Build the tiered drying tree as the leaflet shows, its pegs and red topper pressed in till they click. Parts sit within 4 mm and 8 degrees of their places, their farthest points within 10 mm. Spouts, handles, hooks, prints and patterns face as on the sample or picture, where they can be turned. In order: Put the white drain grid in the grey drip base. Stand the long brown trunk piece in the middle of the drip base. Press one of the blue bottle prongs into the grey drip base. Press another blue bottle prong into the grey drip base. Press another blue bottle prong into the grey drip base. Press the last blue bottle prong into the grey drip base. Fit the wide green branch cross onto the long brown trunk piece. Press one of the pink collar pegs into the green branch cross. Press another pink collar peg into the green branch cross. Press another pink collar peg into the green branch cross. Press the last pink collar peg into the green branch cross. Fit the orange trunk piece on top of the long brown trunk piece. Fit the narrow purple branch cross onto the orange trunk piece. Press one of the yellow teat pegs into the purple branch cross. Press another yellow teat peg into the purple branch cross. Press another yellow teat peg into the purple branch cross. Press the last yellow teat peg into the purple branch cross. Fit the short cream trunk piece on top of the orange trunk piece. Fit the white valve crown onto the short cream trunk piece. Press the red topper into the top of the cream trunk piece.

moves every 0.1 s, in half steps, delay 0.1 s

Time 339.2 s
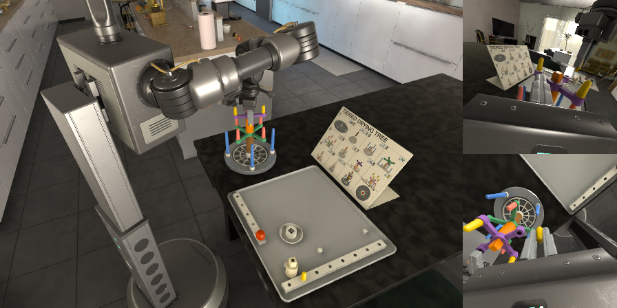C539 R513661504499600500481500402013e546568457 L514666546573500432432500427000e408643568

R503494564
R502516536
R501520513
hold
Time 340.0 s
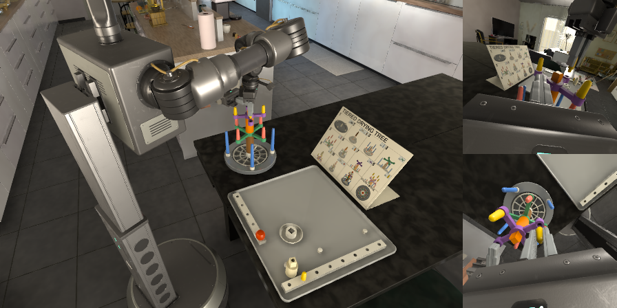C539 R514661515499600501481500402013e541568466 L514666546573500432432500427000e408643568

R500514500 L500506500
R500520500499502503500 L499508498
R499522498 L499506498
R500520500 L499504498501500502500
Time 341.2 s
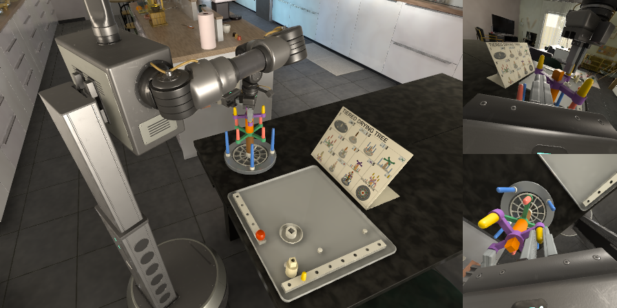C539 R514669515499600501480501402013e541574467 L514667545573504432432502427000e409642568

R503538501
R505532502497498503500 L502528506
R505520502 L502520506498500505500
R505510502 L502514506496500502500
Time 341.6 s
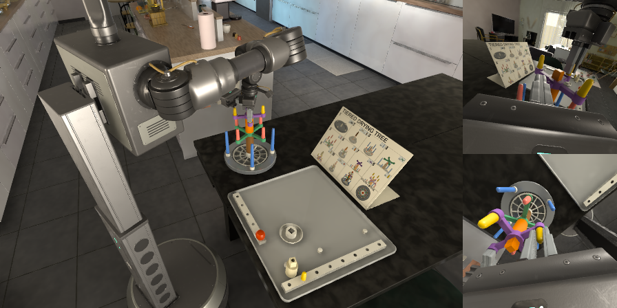C539 R513669515499600502481501402013e541574466 L514667545573504432432502427000e409642568

R503502503 L502508504496500500500
R503500501 L499504503498500501500
L498504501499500503500
hold
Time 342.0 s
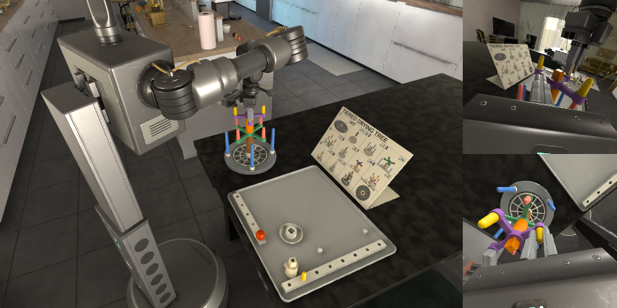C539 R514668515498600500481500402013e541574466 L514667545574501432432501426000e408644567

hold
hold
R500500500 L501498502500500500500
R500498500500500500527 L501492502
R500496500 L501490502
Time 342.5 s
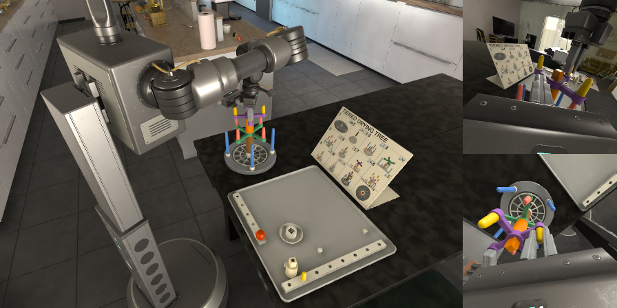C539 R514668515498600500481500402013e541573466 L514667545574501432432500426000e408644567

hold
hold
hold
hold
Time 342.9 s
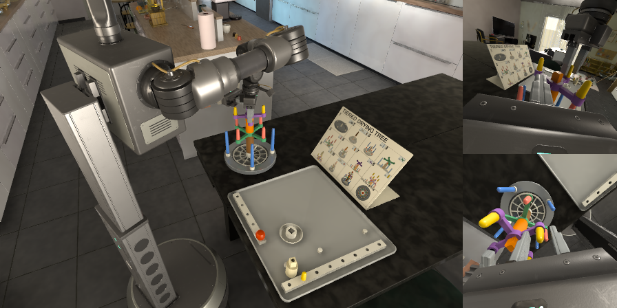C539 R514668515498600500481500402040e541573466 L514666546574501432432500426000e408643568

hold
hold
R500502500
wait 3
R499478498 L484500513
R500452496e501460491 L468502526
R505424487 L452508542
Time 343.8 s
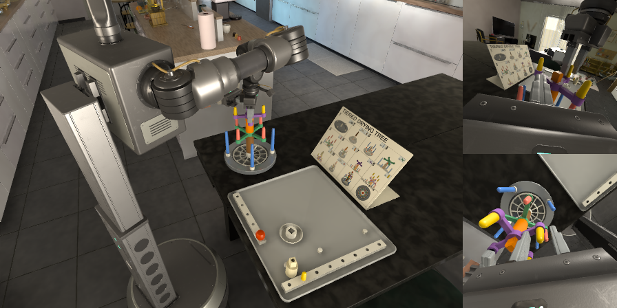C539 R514666515498600500481500402040e541570465 L513666547574501432432500426000e405643569

R507414475e505422470 L448518546
R516422456500502500500e512422452 L455538543499500498500
R528442436e522438434 L469552530
R538472415500504500500e535470418 L496554506
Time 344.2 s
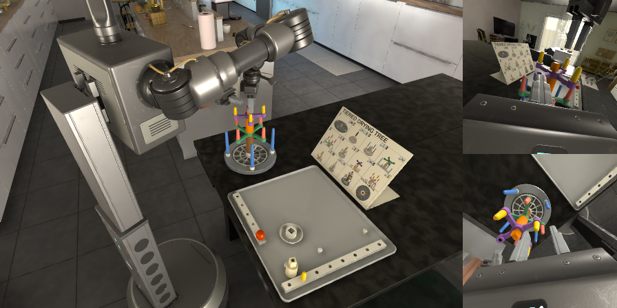C539 R516651510499600501481500402040e543557457 L504671555574500432432500426000e403641572

R545494399e541492407 L522544484
R548518391498504501500e545510399 L543530463
R546534388498504501500e540522399 L552516452
R545544390 L548506454
